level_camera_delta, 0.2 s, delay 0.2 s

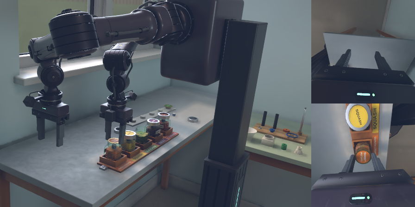R -101 500 1161, 0 100 0, 87 0 -49, 47. L -287 454 1006, 0 100 0, -87 0 50, 68. Base. Camera 1421, 3 29 96, 100 -9 0

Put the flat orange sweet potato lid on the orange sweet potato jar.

R499500500500500500513 L500500500500500500503 B500500500
